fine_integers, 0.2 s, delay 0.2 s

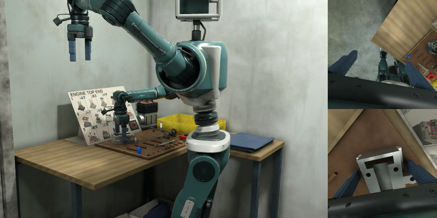R 445 -220 863, 0 0 -100, 61 -79 0, 106. L 430 231 1283, 0 0 -100, 0 -100 0, 110. Base. Camera -190 1443 1330, 23 -96 -18, -97 -24 2
44451,-22038,86318,29728,10106,-57,10569,42959,23067,128274,31410,18,-5,11000,0,0,0

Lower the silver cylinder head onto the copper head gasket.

44475,-22034,85325,29731,10102,-40,10569,42958,23066,128276,31410,17,-5,11000,3,-8,-1
